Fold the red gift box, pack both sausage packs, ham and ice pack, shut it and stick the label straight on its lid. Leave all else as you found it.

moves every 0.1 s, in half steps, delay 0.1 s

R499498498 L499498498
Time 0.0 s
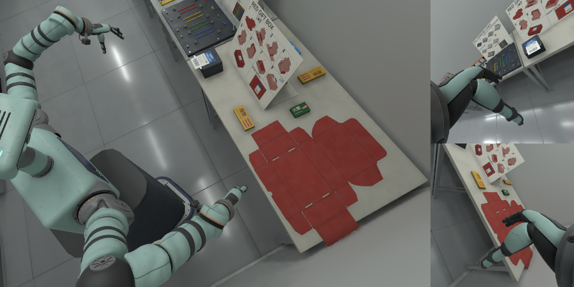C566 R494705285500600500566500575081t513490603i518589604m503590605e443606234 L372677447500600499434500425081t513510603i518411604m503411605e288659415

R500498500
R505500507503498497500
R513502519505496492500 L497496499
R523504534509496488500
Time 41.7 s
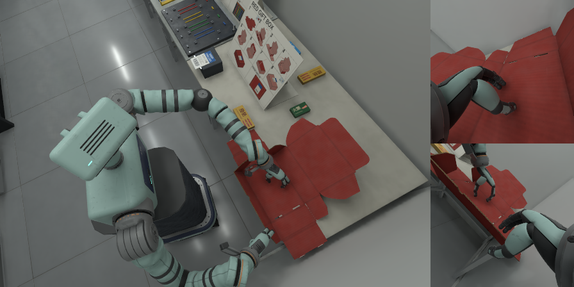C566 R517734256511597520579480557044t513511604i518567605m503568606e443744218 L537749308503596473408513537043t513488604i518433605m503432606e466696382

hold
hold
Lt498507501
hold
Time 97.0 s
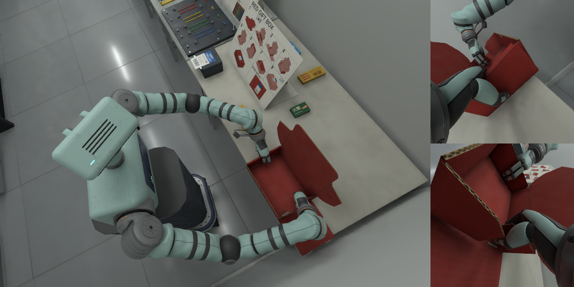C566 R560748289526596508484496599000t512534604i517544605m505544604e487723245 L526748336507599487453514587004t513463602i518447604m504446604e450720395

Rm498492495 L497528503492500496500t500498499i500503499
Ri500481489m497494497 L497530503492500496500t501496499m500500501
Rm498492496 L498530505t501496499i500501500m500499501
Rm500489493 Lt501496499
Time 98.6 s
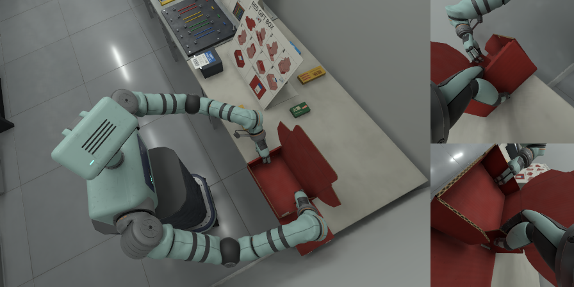C566 R558737288524597508492494599005t511530604i517547604m502548604e487721241 L526750335506599486455515588003t513464603i517449604m504448604e450721395

R477410489510520509500t502485500i500516501m501515501 L462498518
R462442507508518510500t501483500i501518500m501518501 L453498528
R451476529507514508500t501482500i501519500m501518501e484520497 L454498536
R445492537507512506500t501483500i501516500m501516500e481530505 L461500544500502500500
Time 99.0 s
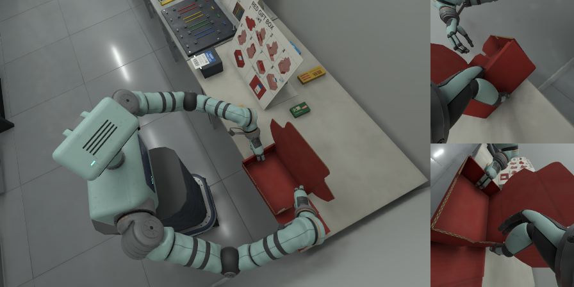C566 R552725288520597510505488599039t512514604i517565605m502565605e487719236 L519749339506599488455514588003t513464603i517448605m504448604e446723400

R447496536507512506500 L468498552
R447498536507512508500 L471498555
R447496536507510508500t500498500 L471498555
R445496537507510506500 L469498556
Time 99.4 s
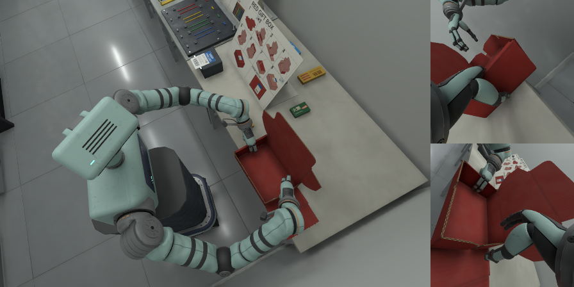C566 R540724296516598514515484598065t513500604i518578605m503578605e482725236 L512749351506599487456514589003t513464603i517448605m504448604e439724409

R445496537507512506500 L469498556
R445494537507512508500e483524512 L471500555e467502527
R451494535507510506500 L474498550e470502524
R470496522504506505500 L482498532
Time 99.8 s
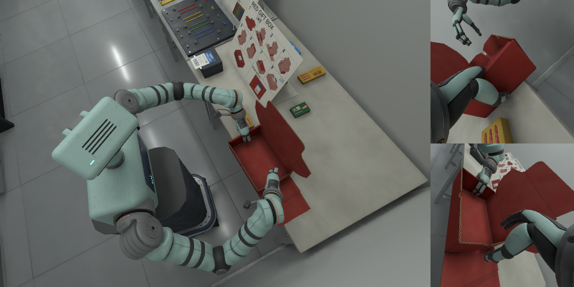C566 R529724304513598517525480595066t513500604i518578605m503578605e478730237 L506749363506599487456514589003t513464603i517448605m504448604e431724417

hold
R497498499
hold
hold
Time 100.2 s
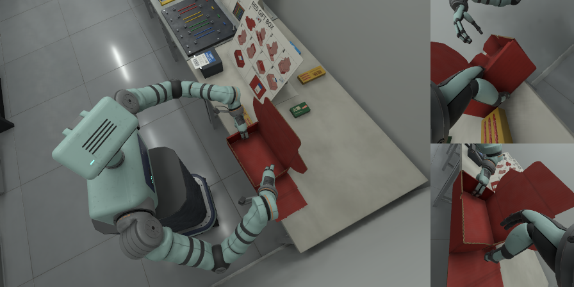C566 R526724306512598518527480594066t513500604i518578605m503578605e477732237 L505749366506599487456514589003t513464603i517448605m504448604e428724419

hold
hold
R499498498
hold
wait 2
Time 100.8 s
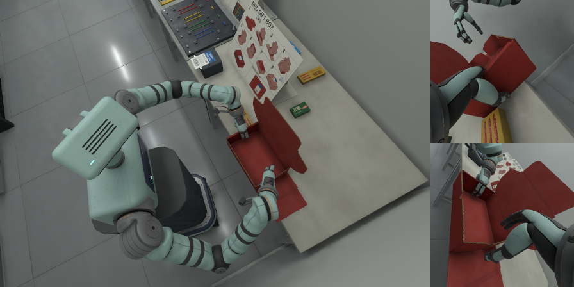C566 R526724306512598518526480594066t513500604i518578605m503578605e477732237 L505749365506599487456514589003t513464603i517448605m504448604e428724419

R494510466506512500500 L497488499t502485493i500511496m500504498
R492524431513526502500 L497478499t500501500i500501500m500501500
R489530417517530500500e419550464 L497468499i500499500m500499500
R486532420520526497500e411552479 L496458501t500500499i500498500m500498500
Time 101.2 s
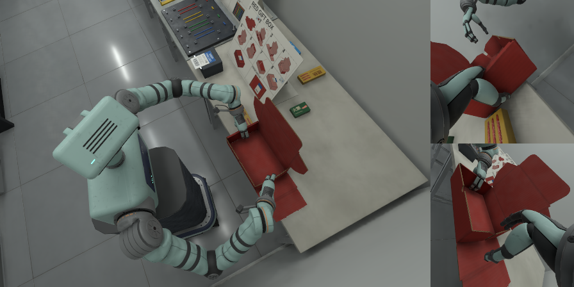C566 R525728294515596524540472587066t513500604i518578605m503578605e466739231 L505746366506599488456514589007t513467604i518448605m504447604e429722420

R483538425523520494500e399554492 L495436508t500500499i500497500m500497500
R481546430526516489500 L495420510500498500500t500500499i500497500m500497500
R479550431530512483500 L502428495498488501500t500510500i500493500m500494500
R477554432533510479500 L514448476497478503500t500511501i500495500m500494500
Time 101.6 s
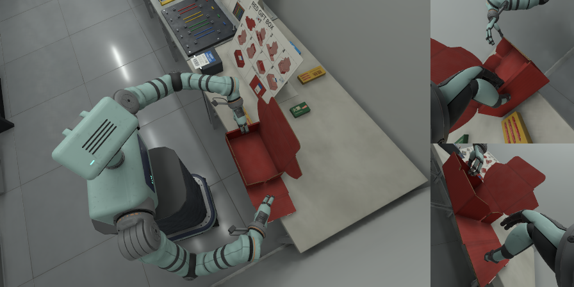C566 R522736281524589538547455576066t513500604i518578605m503578605e448747230 L504733367506599488454513588011t513468603i518444605m503444604e431716423

R479558437530510478500 L530472455497466503500i500498501m500497501
R482560445529508479500e420514519 L541494438495454504500t500505501m500500501
R488568462527508482500e439504507 L544506433493452505500i500501500m500502501
R494576479524508483500e458502507 L542514436491452505500e535522449
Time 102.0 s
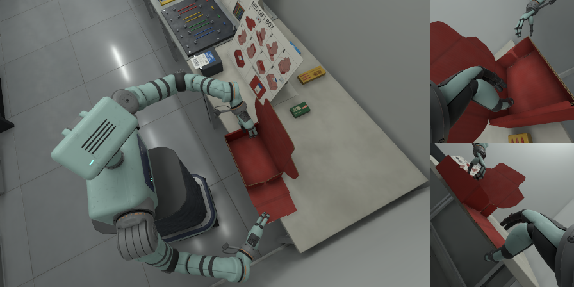C566 R519749268540573556543431559066t513500604i518578605m503578605e426753235 L512729356506599487431514571026t513479604i518441606m503440605e437713420

R497582491520506484500e476500504 L537538444488454507500m500501500e521538446
R503580501516504486500e493500498 L532562452482460509500
R523548521507502491500e520498491 L526572465482468509500
R542512540m500496501e541500496 L519572476484474508500
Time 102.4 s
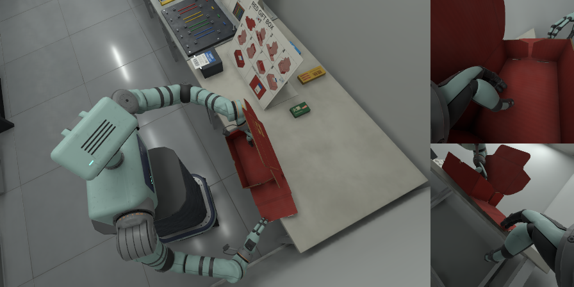C566 R520766267551558564537419545068t513500604i518579605m504583604e419753236 L520738344504597478412514545025t513480604i518441605m504443604e442720409

R546492545e544500503 L510568488489484506500
R546486543m498491503e537500501 L510562498m500493504
R536470534m498488502 L511542502m500492504
R523454523492496507500i499490502m498486502 Lm500496502
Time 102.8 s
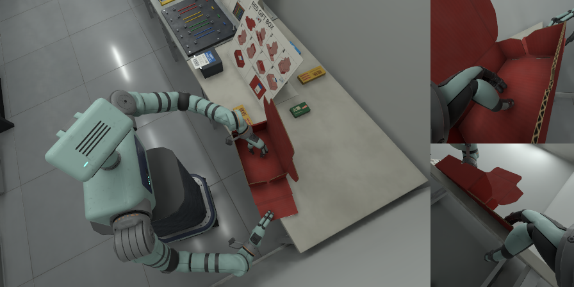C566 R527760274552557564535418544071t513500604i518584604m503583605e427753235 L521749341504596472407514535027t514481604i518441605m504441605e440727403

R514430520492488507500i499491501m500488501 Lm499500500
R510414526491480505500i500498500m500498500 Lt497498500m500501499
R508414533491472505500i500501500m501504500 Lt496497500
R511420541491464505500i500503500
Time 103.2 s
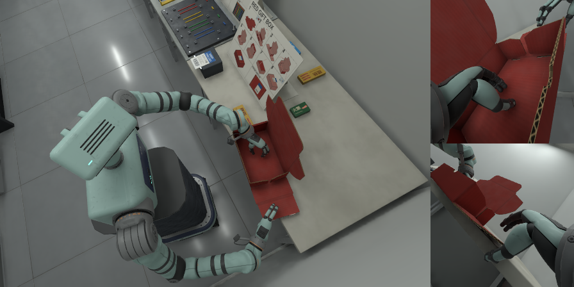C566 R529746279542562566533421552063t513500604i517576605m503574606e433750227 L522749341503596473407513535028t515482604i518441605m503441605e440727403

R512432549491458503500 Lt497497500
R512446555492454503500i500501500m500502499 L499514503t498498501
R510456562492450503500 Lt499500501
R508466563492450501500t500502501m500501500 L496512501t499503501
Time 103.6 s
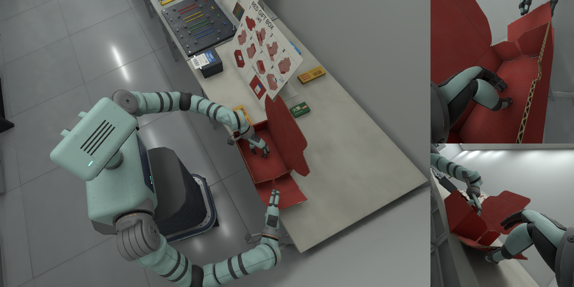C566 R531733290517567572516426565067t513499604i517579605m504578605e454741221 L522749341504596473407513535021t511475603i518441605m504441605e440727403

R507476559487450500500 Lt500507502
R507484555484452497500 Lt501509502
R507492553480452497500 Lt502511503
R506498551477454496500t501503500 Lt503513503
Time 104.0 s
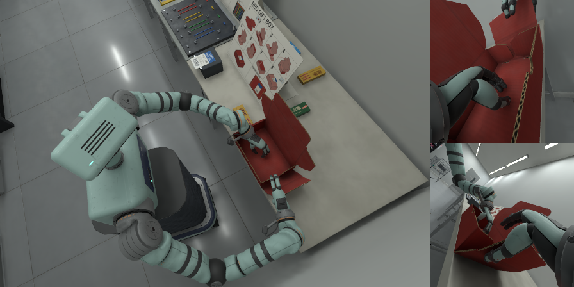C566 R532729302492574566489433574067t512499605i517579605m504579605e474729227 L522749341504596473407514535019t510472603i518441605m504441605e440727403

R503500544472462493500 Lt503514502
R498502535465472487500t500503500 Lt503515502
R495506527458480483500 Lt503516502
R494510524455484480500 Lt503517502
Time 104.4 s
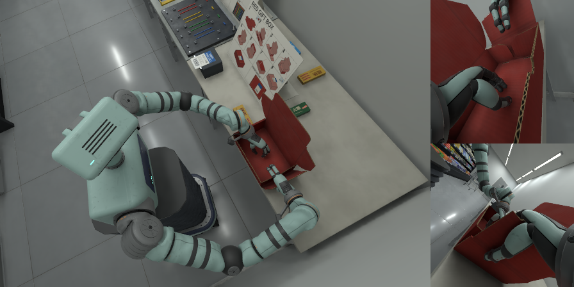C566 R532731310482588543464453581066t513500605i517579605m504579605e489717237 L522749342504596473407514535020t512474603i518441605m504441605e440727403

R494516517454490479500 Lt503518502
R496522512458496479500 Lt503517502
R498518507474498488500t499501500 Lt502516502
Lt501516502
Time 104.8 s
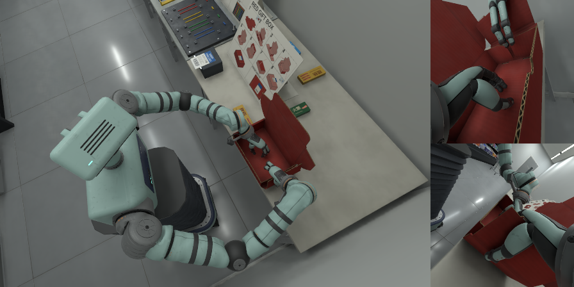C566 R532734312494599512454487588066t513500604i517579605m504579605e494709241 L522749341504596473407514535025t514479604i518441605m504441605e440727403

Rt499502500
hold
Rt499503500
Lt499510500
R499506504e496512508 Lt498509500
